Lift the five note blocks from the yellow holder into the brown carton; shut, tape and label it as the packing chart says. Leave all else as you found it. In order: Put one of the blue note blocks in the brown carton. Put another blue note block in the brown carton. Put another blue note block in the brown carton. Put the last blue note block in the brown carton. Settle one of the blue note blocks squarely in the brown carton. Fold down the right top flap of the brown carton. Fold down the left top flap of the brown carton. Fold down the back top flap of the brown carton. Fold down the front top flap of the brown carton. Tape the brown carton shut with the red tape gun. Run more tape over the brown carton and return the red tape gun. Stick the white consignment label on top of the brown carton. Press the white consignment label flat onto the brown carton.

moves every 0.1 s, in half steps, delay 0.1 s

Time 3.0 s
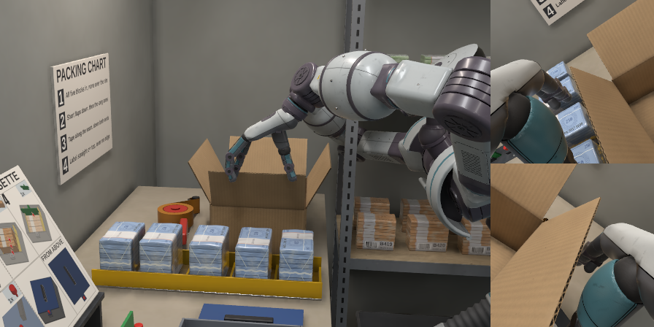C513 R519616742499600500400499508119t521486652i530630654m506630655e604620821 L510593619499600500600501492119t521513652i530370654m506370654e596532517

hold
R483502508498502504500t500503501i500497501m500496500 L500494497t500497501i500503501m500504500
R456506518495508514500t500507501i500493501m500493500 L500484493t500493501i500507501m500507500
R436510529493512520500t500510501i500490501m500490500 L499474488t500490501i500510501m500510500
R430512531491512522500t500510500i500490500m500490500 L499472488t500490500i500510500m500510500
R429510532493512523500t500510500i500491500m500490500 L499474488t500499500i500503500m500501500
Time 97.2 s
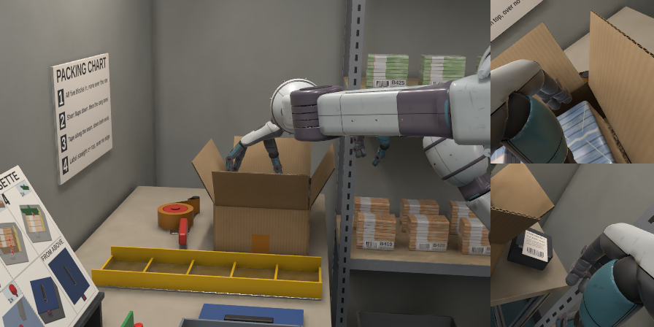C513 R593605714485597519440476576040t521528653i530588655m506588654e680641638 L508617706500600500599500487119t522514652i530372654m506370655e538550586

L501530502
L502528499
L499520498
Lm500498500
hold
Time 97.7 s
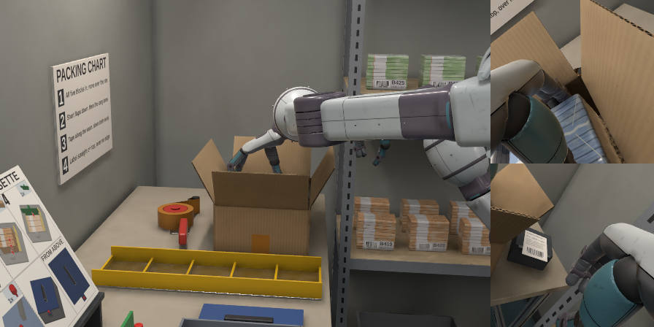C513 R594604714485597519440475576040t521528653i530588655m506588654e680641638 L508622706499600500599501487119t522514652i530370653m506371655e540554587

Lm500497500
Lm500500499
Lm500504499
Lm500507499
Lm500506500
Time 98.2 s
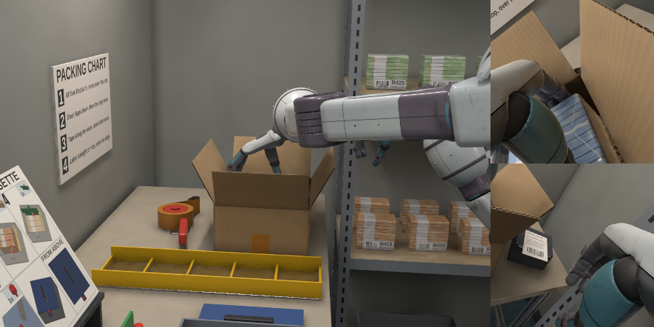C513 R593605714485597519440476576040t521528653i530588655m506588654e680641638 L508623706498600500599502487119t522515651i530369653m506375654e540554587

Lm500506500
Lt500489503i500506502m500503501
Lt500478505i500513504m500505501
Lt500470506i500518505m500509501
L499504498m500510500
L500498500
L502488499
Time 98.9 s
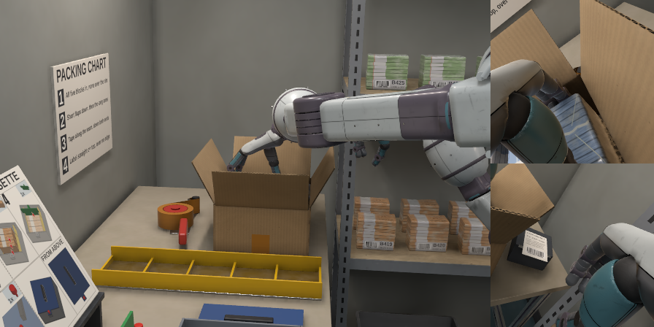C513 R593605714485597519440476576040t521528653i530588655m506588654e680641638 L508623706499600500599501487118t522514652i530371654m506379654e540554587

L502476499
L502464499
L503456500e496472501
L504454499e496472501
L502468499e498482501
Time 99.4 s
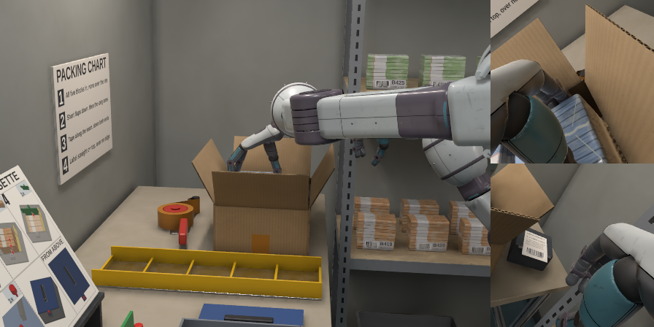C513 R593605714485597519440476576040t521528653i530588655m506588654e680641638 L508618706500600500599500487118t521514652i530372654m506379654e538551587

Le498494501
hold
hold
L502492499
hold
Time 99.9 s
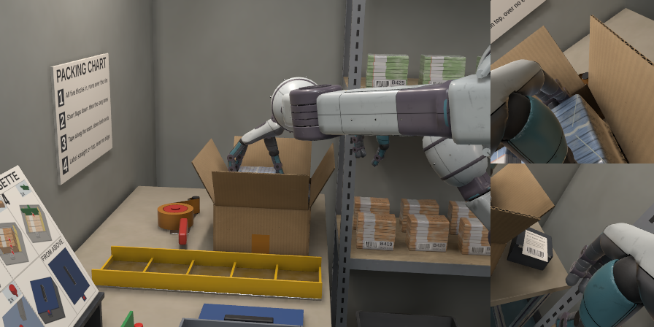C513 R593605714485597519440476576040t521528653i530588655m506588654e680641638 L508615706500600500599500487118t521514652i530372654m506379654e538550586

L503480498
L502456499i499511502m500511500
L496436498t500484501i500506500m500506500
L498416501t500491500i500504500m500505500e490450500
L497416500t500523496i501481496m500493500
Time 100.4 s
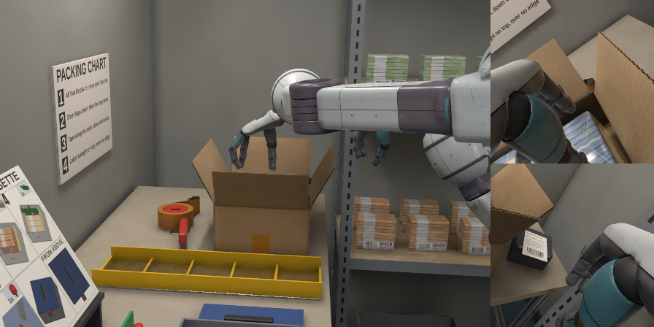C513 R593604714485597519440475576040t521528653i530588655m506588654e680641638 L508608706500600500599500487077t522487657i529391659m506388654e537546586

L499450498t500522496i501480495
Lt500516497i501488496
L500502500t500502498i500500497
Lt500498500i500497499m500502500
Lt500485501i500502501m500505500
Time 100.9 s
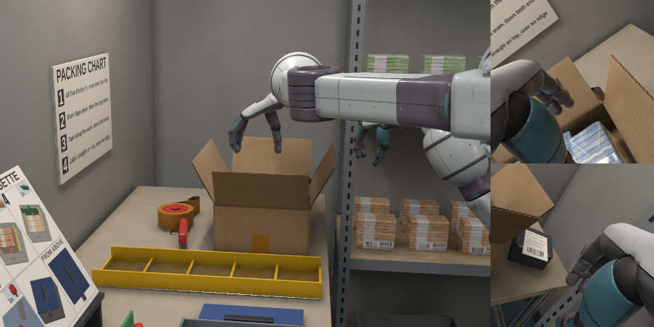C513 R593605714485597519440476576040t521528653i530588655m506588654e680641638 L508596706500600500599500487100t522503654i530382656m506383654e535539586

Lt499500500i500502500m500499500
Lt500497500i500503500m500501500
L499504496500516500500t500504499i500495499m500503500
L494512489500536500500t500499499i500498499m500505500
L488518484500550500500t500498499i500504499m500505500
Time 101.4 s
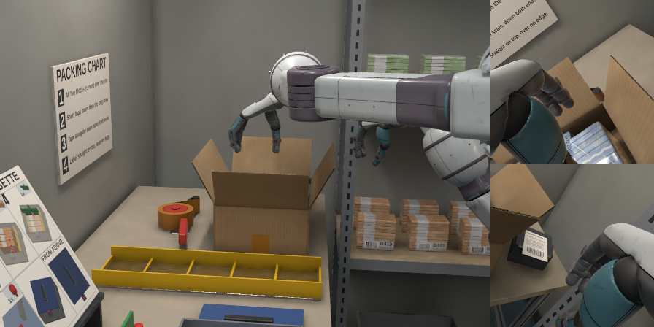C513 R593605714485597519440476576040t521528653i530588655m506588654e680641638 L508595706500600500599500486092t521496654i530383656m506385654e534539585

L488520484502554499500t500496500i500508500
L491520484502554499500i500501500m500501500e451512439
L493520485500554497500t500488501i500505501m500504500e456512443
L493518488500554497500t500499500i500501500m500501500e464514450
L493520490500554497500i500502499m500499500e470520455
